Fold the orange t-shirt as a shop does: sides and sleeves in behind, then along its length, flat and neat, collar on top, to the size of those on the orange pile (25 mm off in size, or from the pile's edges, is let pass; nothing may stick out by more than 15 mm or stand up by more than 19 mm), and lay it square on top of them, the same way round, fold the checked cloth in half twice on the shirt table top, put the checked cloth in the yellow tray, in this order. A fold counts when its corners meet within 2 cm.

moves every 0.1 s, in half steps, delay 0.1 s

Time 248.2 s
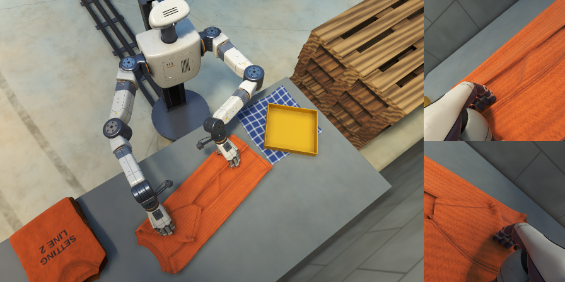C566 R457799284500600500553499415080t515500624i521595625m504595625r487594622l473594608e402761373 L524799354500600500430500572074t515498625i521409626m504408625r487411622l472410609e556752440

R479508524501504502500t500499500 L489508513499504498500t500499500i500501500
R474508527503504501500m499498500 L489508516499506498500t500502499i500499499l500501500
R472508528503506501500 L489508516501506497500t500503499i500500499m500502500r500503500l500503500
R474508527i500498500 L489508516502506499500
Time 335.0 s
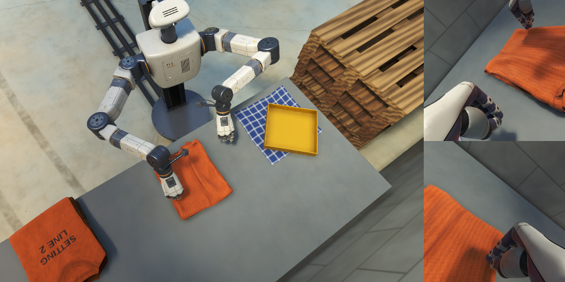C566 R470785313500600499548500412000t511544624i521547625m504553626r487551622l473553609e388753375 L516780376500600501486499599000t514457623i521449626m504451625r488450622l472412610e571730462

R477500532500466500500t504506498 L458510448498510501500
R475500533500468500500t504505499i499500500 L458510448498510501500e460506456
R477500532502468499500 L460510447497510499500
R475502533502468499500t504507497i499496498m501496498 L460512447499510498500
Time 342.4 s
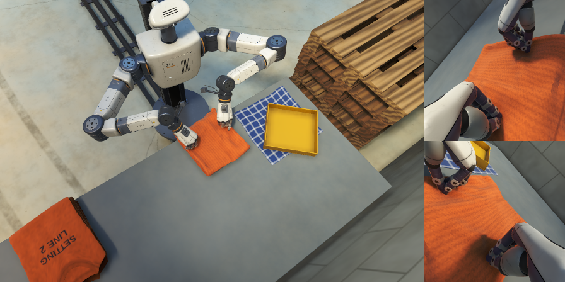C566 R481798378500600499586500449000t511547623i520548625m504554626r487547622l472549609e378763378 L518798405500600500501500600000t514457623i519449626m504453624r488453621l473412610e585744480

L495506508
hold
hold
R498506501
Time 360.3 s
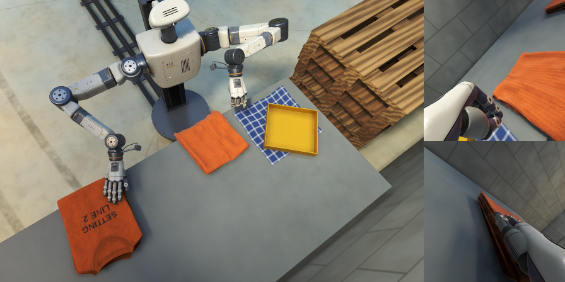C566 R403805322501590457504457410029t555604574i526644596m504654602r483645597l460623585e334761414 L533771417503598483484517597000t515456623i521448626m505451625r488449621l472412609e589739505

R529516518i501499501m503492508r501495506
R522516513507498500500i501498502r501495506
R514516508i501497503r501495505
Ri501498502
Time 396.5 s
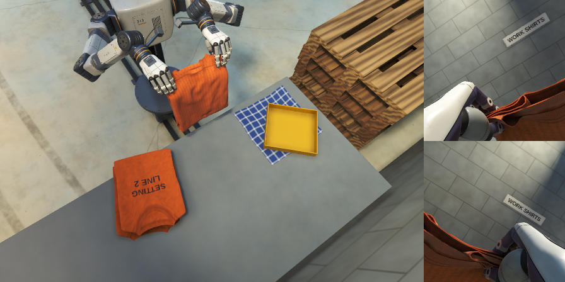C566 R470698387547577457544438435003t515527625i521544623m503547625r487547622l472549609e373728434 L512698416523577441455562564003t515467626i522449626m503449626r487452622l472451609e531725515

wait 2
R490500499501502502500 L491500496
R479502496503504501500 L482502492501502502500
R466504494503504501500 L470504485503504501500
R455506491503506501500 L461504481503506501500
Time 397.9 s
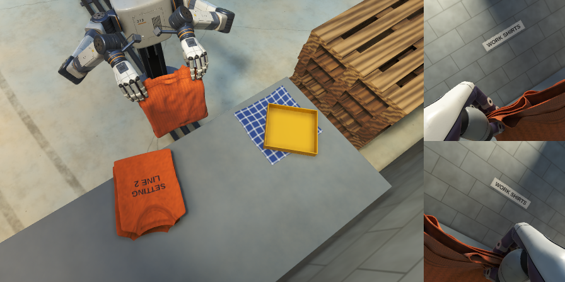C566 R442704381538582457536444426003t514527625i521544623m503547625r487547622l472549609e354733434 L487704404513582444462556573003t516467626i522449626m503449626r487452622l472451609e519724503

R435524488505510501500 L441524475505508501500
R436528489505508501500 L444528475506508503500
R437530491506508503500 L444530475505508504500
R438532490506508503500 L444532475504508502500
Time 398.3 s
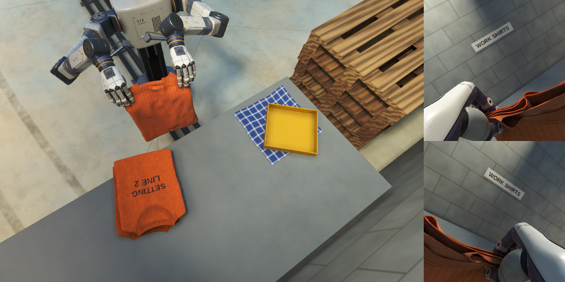C566 R428710379535583457532446422003t514527625i521544623m503547625r487547622l472549609e344736436 L475710399508584446466553578003t516467626i522449626m503449626r487452622l472451609e512725498

R441536491506508503500 L446534476505508501500e472508484
R443540490506508503500 L447540478505508501500e471506482
R443540490506506503500 L448542479506508503500
R444542491505506501500 L448544479506508503500
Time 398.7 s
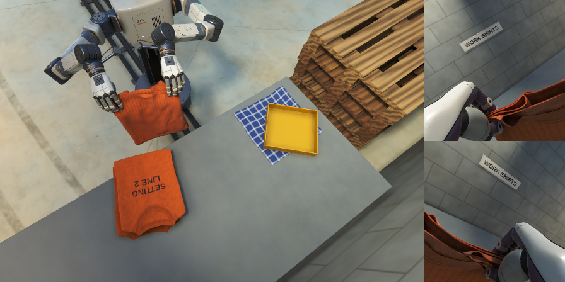C566 R416717377530586459529451418003t514527625i521544623m503547625r487547622l472549609e334740438 L464717394504586449470550581003t516467626i522449626m503449626r487452622l472451609e506727494

R444544491505508501500 L451542480506508503500
R447546492506508503500 L451544480505506501500e471504487
R449548493506506503500 L452548482505506501500e477490493
R452550494506506503500 L456548484505506501500e482482497
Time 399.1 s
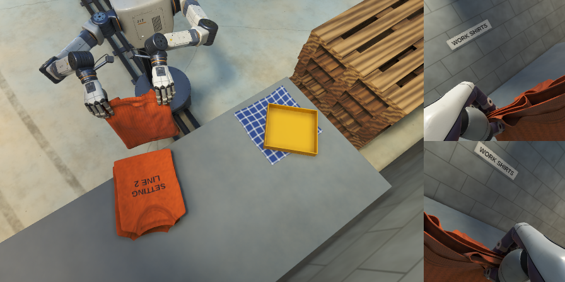C566 R405727375527588461525454415003t514527625i521544623m503547625r487547622l472549609e325744443 L453727390500588453473545585003t516468626i522449626m503449626r487452622l472451609e499730490

R458544495505504501500 L460544487505506501500e483482499
R466538497505504501500 L468536489504504502500e486486499
R475528496 L477528493504504502500e487488498
R482520497503502501500 L485518495e489490497
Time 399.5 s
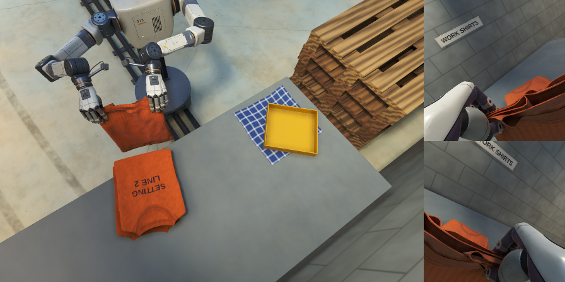C566 R397736374525590463523458412003t514527625i521544623m503547625r487547622l472549609e318747448 L445736387497590456475542587003t516468626i522450626m503449626r487452622l472451609e496727489

R490510499 L492510498e495494499
hold
hold
hold
hold
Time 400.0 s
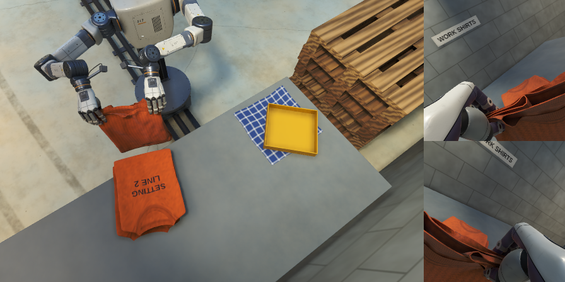C566 R395738374525590464523458412003t514527625i521544623m503547625r487547622l472549609e316748449 L444737386497590456476542588003t516468626i522450626m503449626r487452622l472451609e494725489

B501500500
R501500502 L502500503 B502500499
R502500503 L503500505 B502500498
R503500505 L503500505 B503500498
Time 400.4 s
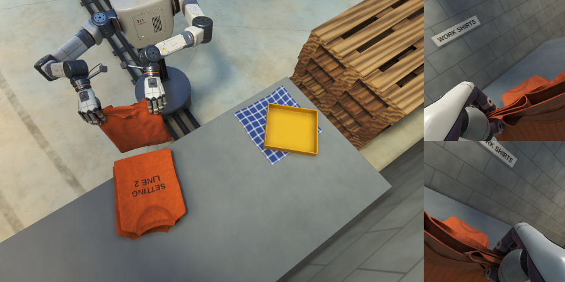C566 R395738373525590464522458412003t514527625i521544623m503547625r487547622l472549609e316748449 L444737386496590456476542588003t516468626i522450626m503449626r487452622l472451609e495725489

R502498508 L502498508500498500500 B504501498
R502500508500498500500 L502500511 B505501497
R505500509 L504500511 B505500496
R503500510 L503500512502498499500 B506501496
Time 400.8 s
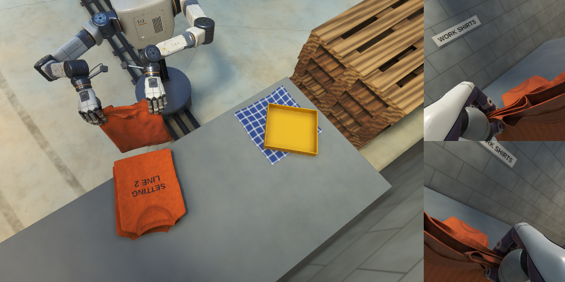C566 R395737374525590464522458412003t514527625i521544623m503547625r487547622l472549609e316748448 L444737386496590456476542588003t516468626i522450626m503449626r487452622l472451609e497725487

R502500511500498500500 L502500515 B507501495
R505498513 L507498519501498502500 B508501494
R505500513501496502500 L506500518501498502500 B509502494
R507500517 L505500520500496500500 B510501494
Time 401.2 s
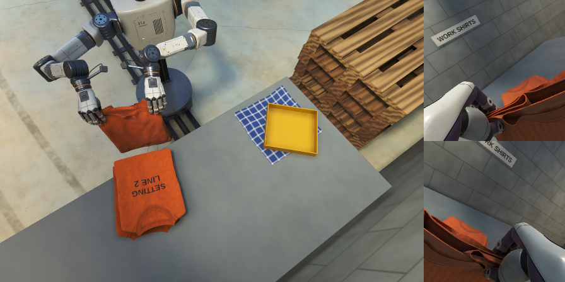C566 R395738374524590464522458412003t514527625i521544623m503547625r487547622l472549609e315748448 L444737386496590457476541588003t516468626i522450626m503449626r487452622l472451609e499725485

R507500517500496500500 L505500520 B510501493
R505500516 L503500521500496500500 B511502493
R507498519502496499500 L504498526 B512502492
R507498519502496499500 L506498526500496500500 B512502492
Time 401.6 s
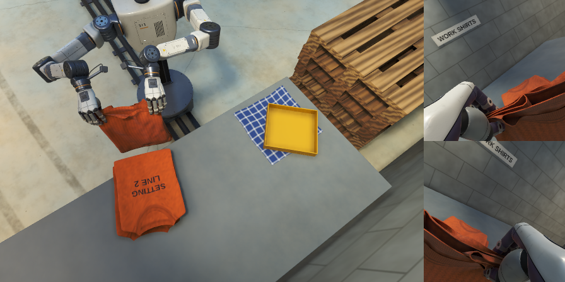C566 R395738374524590464522458412003t514527625i521544623m503547625r487547622l472549609e315748447 L444737386497590456476542588003t516468626i522450626m503449626r487452622l472451609e503725480

R507500519500496500500 L508500525 B513502491
R508500521500496500500 L505498527502496499500 B513502491
R508500521500496500500 L503500528 B514503490
R509500523500496500500 L506500529500496500500e515490510 B514503490
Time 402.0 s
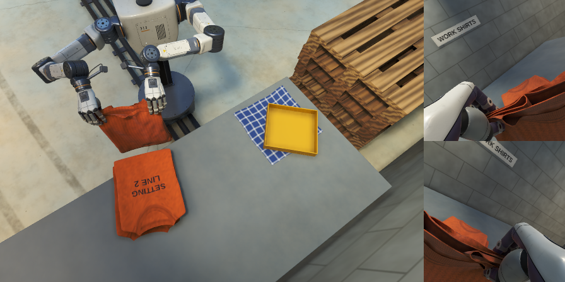C566 R395738373525590464522459412003t514527625i521544623m503547625r487547622l472549609e314747446 L444737386497590457476541588003t516468626i522450626m503449626r487452622l472451609e508725474

R507498524500496500500 L508500530500496500500 B515503490
R506500522500494500500e491490508 L507498531502494499500 B515503490
R507500524e493492511 L505500532 B516504489
R507500524502496499500 L505500532500496500500 B516504489
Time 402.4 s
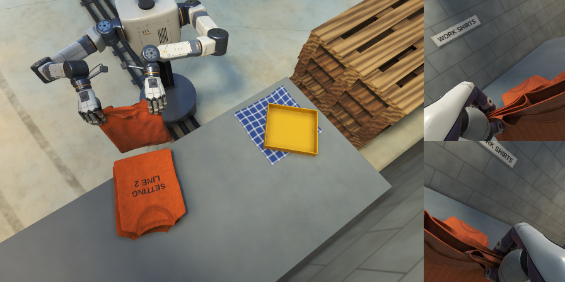C566 R395738373525590464523458412003t514527625i521544623m503547625r487547622l472549609e313747445 L444737386497590457476541588003t516468626i522450626m503449626r487452622l472451609e512723468

R508498525503494501500 L506500534501496502500 B517503489
R507500524501494502500 L505500532501494502500 B517504489
R506500522500494500500 L502500531500494500500 B516505488
R508500525 L506498534500494500500 B516504488
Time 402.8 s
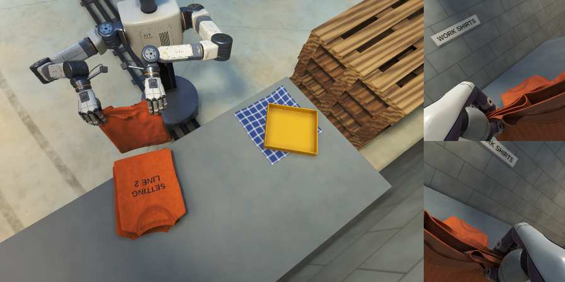C566 R395738373524590464523459412003t514527625i521544623m503547625r487547622l472549609e313746444 L444738386496590457475541588003t516468626i522450626m503449626r487452622l472451609e516722460

R506498526500496500500 L504498535502496499500 B516504489
R505500525500494500500 L503500533502496499500 B517505489
R506500522500494500500 L505500532500496500500 B517505488
R507500524500494500500 L505500532500494500500e503488505 B517505488
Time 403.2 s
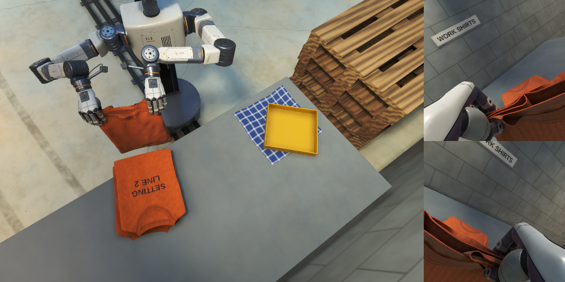C566 R395737373525590464523458412003t514527625i521544623m503547625r487547622l472549609e313746444 L445737386497590457476541588003t516468626i522450626m503449626r487452622l472451609e519721452

R505500525 L503500533 B516505488
R504500523502496499500 L501500534502496499500 B516505489
R504500523502494499500 L502498531502494499500 B516505489
R506498522500494500500 L501498530500494500500 B516506489
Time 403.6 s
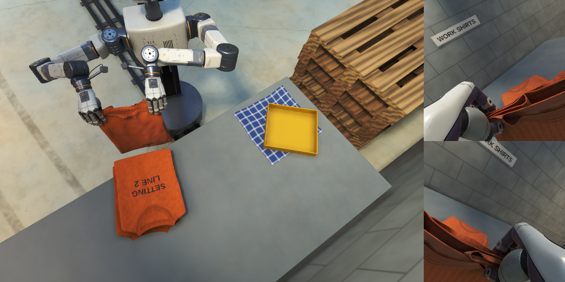C566 R395738373525590464522459412003t514527625i521544623m503547625r487547622l472549609e313746444 L445737386497590457476541588003t516468626i522450626m503449626r487452622l472451609e522720443

R503500521501494502500 L501500530500496500500 B516506488
R503498521 L504500530500496500500 B515505489
R503500521500496500500 L503500528502496499500 B515505489
R503500521500496500500 L500500528500496500500 B515506489
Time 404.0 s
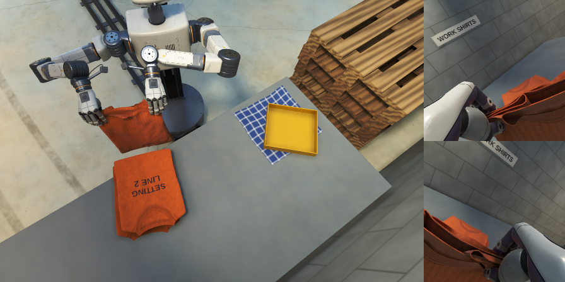C566 R395738373524590464523459412003t514527625i521544623m503547625r487547622l472549609e313746444 L445737385497590456476542588003t516468626i522450626m503449626r487452622l472451609e523719435

R504500519500494500500 L502500527500496500500 B514506490
R504498519 L502498527500494500500 B513505490
R501500518500496500500 L501498525e495488503 B513505491
R500500519500496500500 L498500524502496499500 B512505491
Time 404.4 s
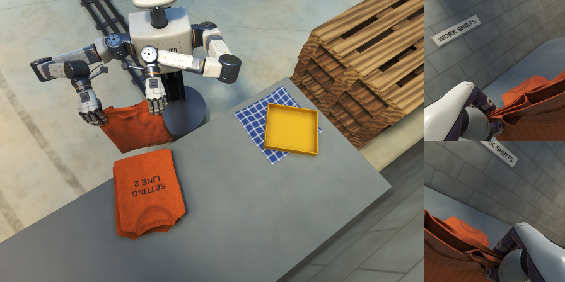C566 R396738373524590464523459412003t514527625i521544623m503547625r487547622l472549609e313745445 L445737385497590456476542588003t516468626i522450626m503449626r487452622l472451609e523718427

R503498517500496500500 L502500522 B512505491
R505498516500496500500 L502500522500496500500 B511505491
R503500512502496499500 L501500521500496500500 B511505492
R501500513 L500500519500496500500 B510504493
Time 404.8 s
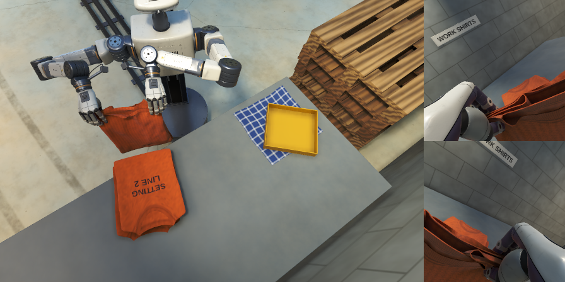C566 R396737373524590464523459412003t514527625i521544623m503547625r487547622l472549609e314745446 L445738385497590457476541588003t516468626i522450626m503449626r487452622l472451609e523716420

R500500512500498500500 L499498517 B509504493
R500500512500496500500 L500500516500498500500 B509504493
R503500512 L500498516500498500500 B508504494
R501500509500498500500 L499500514500496500500 B507504495
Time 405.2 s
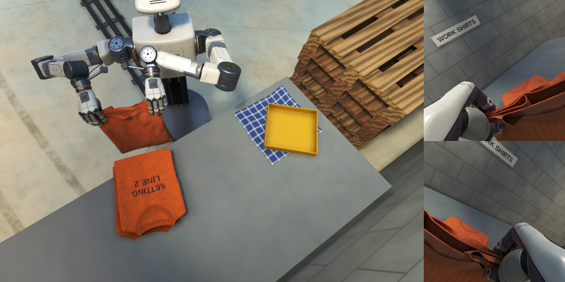C566 R395737373525590464523459412003t514527625i521544623m503547625r487547622l472549609e314745447 L445737385497590456476542588003t516468626i522450626m503449626r487452622l472451609e522716415

R501498509500498500500 L501500513 B506503495
R500498507 L500500512 B504502496
R501500506500498500500 L500500507 B501500496
R504500502 L501498506502498499500 B500500497
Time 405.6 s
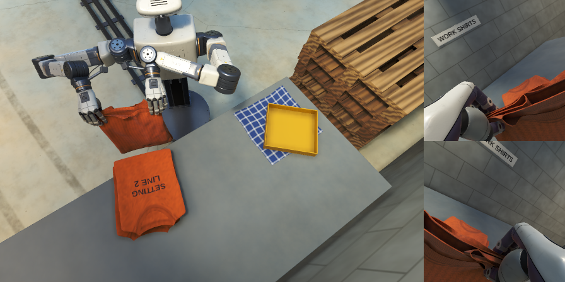C566 R395738373524590464523459412003t514527625i521544623m503547625r487547622l472549609e315744448 L445738386497590456476542588003t516468626i522450626m503449626r487452622l472451609e521715411

R503498501 L502498503 B500500497
R504498500
R503500498500498500500 B500500499
R502500499 L502500499
